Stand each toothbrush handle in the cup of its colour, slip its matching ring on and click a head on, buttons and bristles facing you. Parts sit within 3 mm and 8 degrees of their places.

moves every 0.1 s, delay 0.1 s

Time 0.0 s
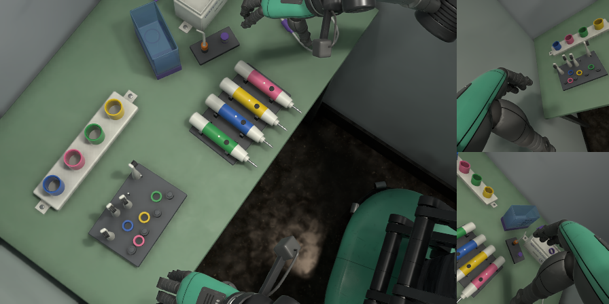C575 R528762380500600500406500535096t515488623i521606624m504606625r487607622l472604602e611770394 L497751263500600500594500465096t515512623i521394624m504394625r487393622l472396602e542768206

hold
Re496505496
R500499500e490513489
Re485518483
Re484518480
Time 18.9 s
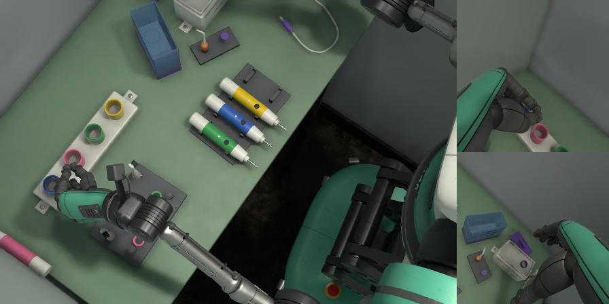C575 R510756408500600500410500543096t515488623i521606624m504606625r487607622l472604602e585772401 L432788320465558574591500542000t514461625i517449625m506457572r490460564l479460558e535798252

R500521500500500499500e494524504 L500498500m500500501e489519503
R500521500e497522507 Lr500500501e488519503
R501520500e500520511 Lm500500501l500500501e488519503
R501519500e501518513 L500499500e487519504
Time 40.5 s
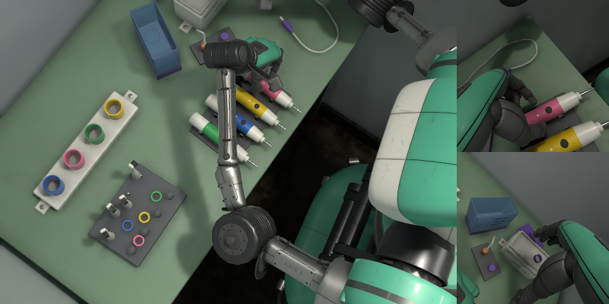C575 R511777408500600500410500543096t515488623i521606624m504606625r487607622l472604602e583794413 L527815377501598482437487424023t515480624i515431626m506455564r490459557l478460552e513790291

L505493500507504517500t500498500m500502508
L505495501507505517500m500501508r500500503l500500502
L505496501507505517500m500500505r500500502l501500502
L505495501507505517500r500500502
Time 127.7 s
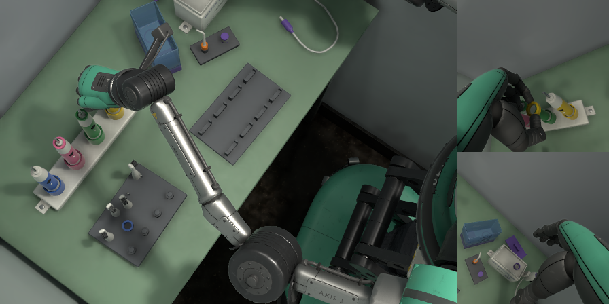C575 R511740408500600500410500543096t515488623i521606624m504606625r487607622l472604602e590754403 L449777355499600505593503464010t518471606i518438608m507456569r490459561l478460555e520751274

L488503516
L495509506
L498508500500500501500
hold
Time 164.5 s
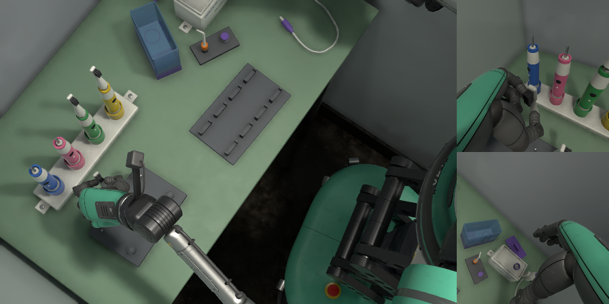C575 R511740408500600500410500543096t515488623i521606624m504606625r487607622l472604602e590754403 L444795318487583554598501522002t518467607i518443608m506456565r490459558l479460552e535781239

L478456517500487500500
L479459516500489500500e480473531
L481464515500490500500m500499499r499498499l500499499e483472528
L483471513500492501500
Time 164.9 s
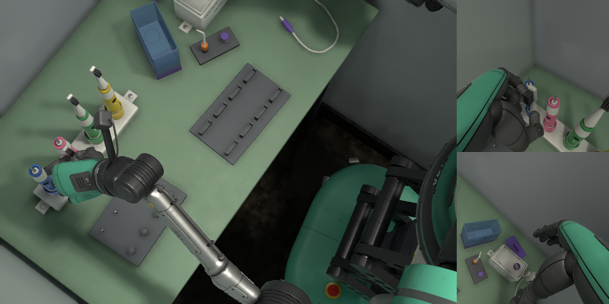C575 R511740408500600500410500543096t515488623i521606624m504606625r487607622l472604602e590754403 L434777325478583552592500539002t518467607i518443608m506455563r490459556l479459552e526772254

L486479513500495501500
L490492510
L494502506
L497505502500500500500
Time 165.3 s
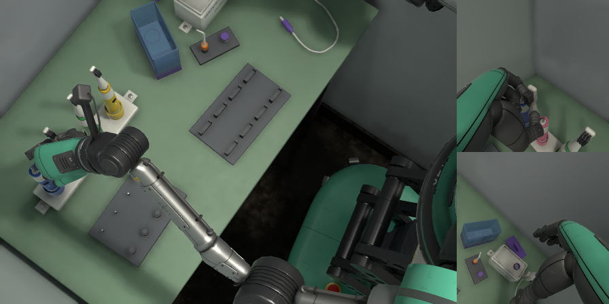C575 R511740408500600500410500543096t515488623i521606624m504606625r487607622l472604602e590754403 L428770329475583550589500545003t518467607i518443608m506455563r490457556l478458551e522763263

hold
hold
hold
L498503504500504500500
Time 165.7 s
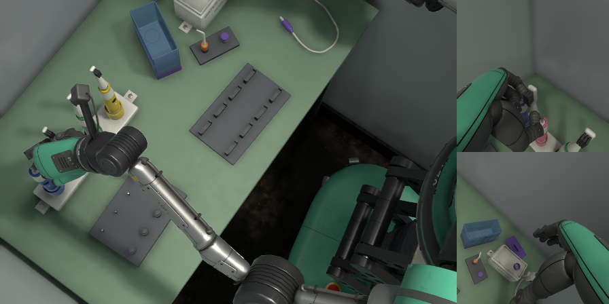C575 R511740408500600500410500543096t515488623i521606624m504606625r487607622l472604602e590754403 L428771330475583550589500545003t518467607i518443608m506455563r490457556l478458551e522763264

L495506507499507500500
L494506508499508500500
L496505507500507501500
L498504504500505501500
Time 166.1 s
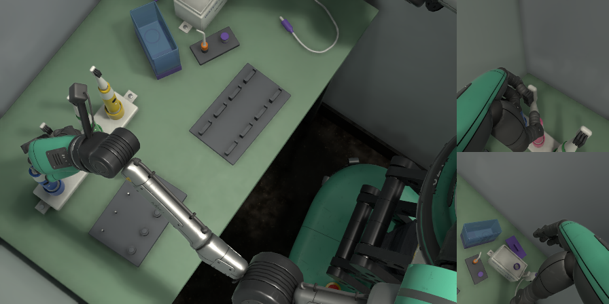C575 R511740408500600500410500543096t515488623i521606624m504606625r487607622l472604602e590754403 L426773333480583551593500536003t518467607i518443608m506455563r490457556l478458551e522761265

L500505501500502500500
L500506500
L500507500
L500507500
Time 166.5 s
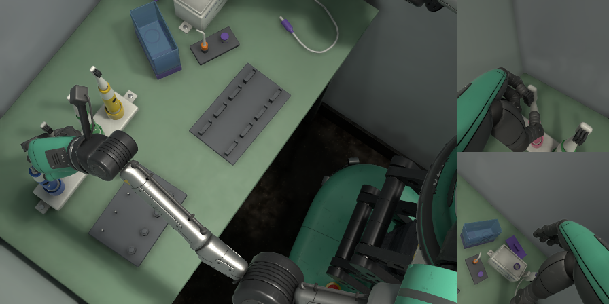C575 R511740408500600500410500543096t515488623i521606624m504606625r487607622l472604602e590754403 L425776333481583552594501533003t518467607i518443608m506455563r490457556l478458551e522761265

L501507500
L501509499
L500510499
L499509500
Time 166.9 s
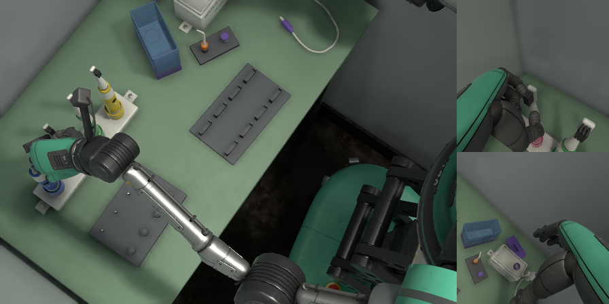C575 R511740408500600500410500543096t515488623i521606624m504606625r487607622l472604602e590754403 L426779333481583552594501533003t518467607i518443608m506455563r490457556l478458551e523763264

hold
hold
hold
L500503500t499496498i501505498
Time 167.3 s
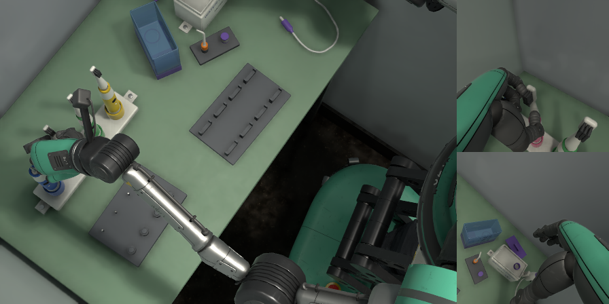C575 R511740408500600500410500543096t515488623i521606624m504606625r487607622l472604602e590754403 L426779333481583552594501533003t518467607i518443608m506455563r490457556l478458551e523763264

L500502500t501500500i500501500
L500501500t500501500i500499500
L500500499t500502500i500498500
L502496494t500503500i500497500
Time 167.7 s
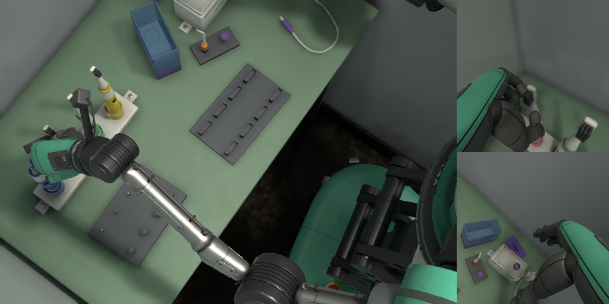C575 R511740408500600500410500543096t515488623i521606624m504606625r487607622l472604602e590754403 L426779333481583552594501533003t519467607i518443608m506455563r490457556l478458551e523763264

L505491488t500504500i500497500
L511487481500497500500t499507501i499491500m500501504r500501504l500501503
L518489477500493500500t499504500m500502507
L524499481500488500500m500502507r500502507l501502506
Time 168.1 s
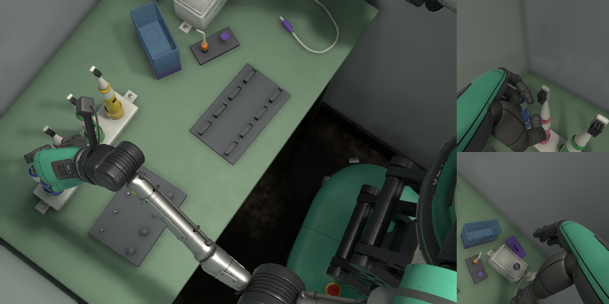C575 R511740408500600500410500543096t515488623i521606624m504606625r487607622l472604602e590754403 L429775327479583551593501536012t518473607i518436608m506455565r490458558l478459552e523765260

L527509487500484500500m500501507e511519490
L526516494500481500500m500500505r500499503l500500503e512517497
L524520498500481500500r500500502l500500502
L524521501500481500500r500500502l500500502
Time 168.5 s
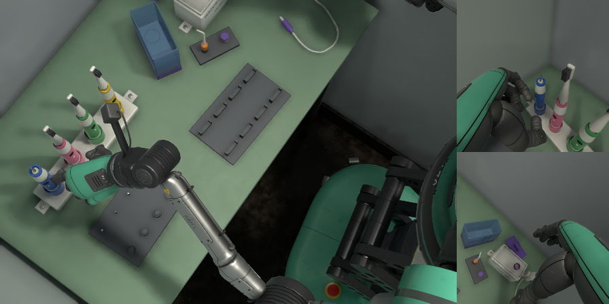C575 R511740408500600500410500543096t515488623i521606624m504606625r487607622l472604602e590754403 L439779322467583545582501558014t518474607i517433608m506457573r490458563l478460557e528773256

L524522502500481499500m500500501r500501503
L523522503500481499500r500501501e510508513
L522523504500481500500r500501501e505503510
L521523504500481500500e505502512
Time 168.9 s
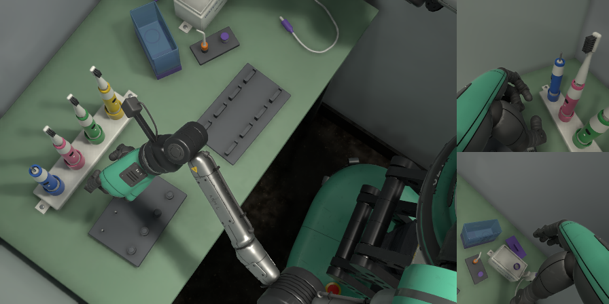C575 R511740408500600500410500543096t515488623i521606624m504606625r487607622l472604602e590754403 L449789322456583535563500578014t518474607i517433608m506457574r490460566l478460559e533778260

L520523503500481500500e508503518
L520523503500481500500e511504521
L520524504500481500500e511503523
L519524504500481500500e511501524
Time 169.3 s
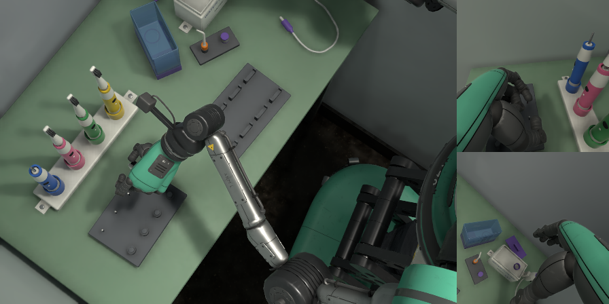C575 R511740408500600500410500543096t515488623i521606624m504606625r487607622l472604602e590754403 L458801323447582519534500594014t518474607i517433608m506457574r490460566l478460559e538780269

L518524504500481500500e510499524
L516525504500485499500e507497519
L512525504500489499500e502495512
L503520502500494500500e497493507
